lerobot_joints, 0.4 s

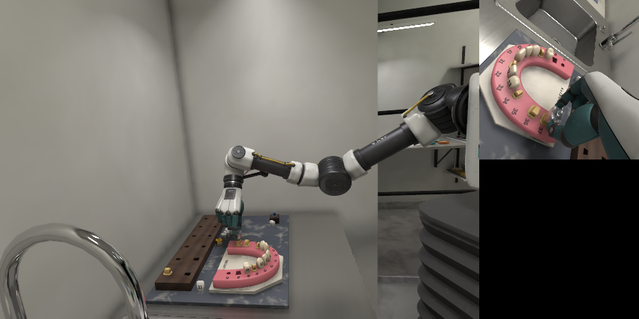R joints 43 32 65 61 -100 -68, 540 -392 93, 0 1 -100, 43 90 0, 11, tips 15 28 124, 15 64 125, 7 45 63, -10 42 56, -22 42 51. Torso joints 442. Base. Camera 663 427 486, -18 -96 -19, -98 20 -9
{"j1.pos": 43.4, "j2.pos": 32.0, "j3.pos": 65.1, "j4.pos": 61.3, "j5.pos": -100.1, "j6.pos": -68.0, "grip.pos": 12, "thumb_x.pos": 15.2, "thumb_y.pos": 28.5, "thumb_z.pos": 123.9, "index_x.pos": 15.5, "index_y.pos": 64.3, "index_z.pos": 125.2, "middle_x.pos": 6.5, "middle_y.pos": 44.9, "middle_z.pos": 62.9, "ring_x.pos": -10.0, "ring_y.pos": 42.4, "ring_z.pos": 55.9, "little_x.pos": -22.0, "little_y.pos": 42.2, "little_z.pos": 50.9, "t1.pos": 441.6, "forward.pos": 0.0, "left.pos": 0.0, "turn_left.pos": 0.0}

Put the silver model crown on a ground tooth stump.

{"j1.pos": 43.0, "j2.pos": 31.5, "j3.pos": 63.7, "j4.pos": 60.8, "j5.pos": -99.0, "j6.pos": -69.4, "grip.pos": 0, "thumb_x.pos": 16.8, "thumb_y.pos": 43.8, "thumb_z.pos": 119.5, "index_x.pos": 18.1, "index_y.pos": 49.7, "index_z.pos": 120.5, "middle_x.pos": 6.5, "middle_y.pos": 44.4, "middle_z.pos": 63.6, "ring_x.pos": -10.1, "ring_y.pos": 42.6, "ring_z.pos": 55.8, "little_x.pos": -21.6, "little_y.pos": 42.2, "little_z.pos": 50.8, "t1.pos": 441.6, "forward.pos": 0.0, "left.pos": 0.1, "turn_left.pos": 0.0}
